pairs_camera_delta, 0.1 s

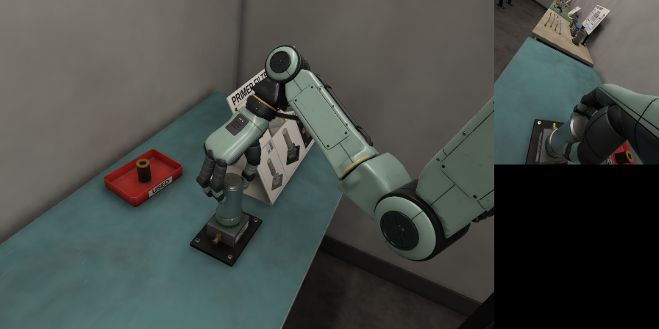R -32 48 712, -8 78 63, -82 31 -49, 43, tips 20 25 148, 31 87 149, 8 88 149, -13 52 68. Camera 636, 9 -77 -63

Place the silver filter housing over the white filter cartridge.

position x=-1 y=+1 z=+0 rotation rx=-0.3 ry=+3.1 rz=+2.5 grip=-15 thumb thumb_x=+4 thumb_y=+42 thumb_z=-14 index index_x=-3 index_y=-21 index_z=-6 middle middle_x=-1 middle_y=-21 middle_z=-7 ring ring_x=+0 ring_y=-1 ring_z=+0
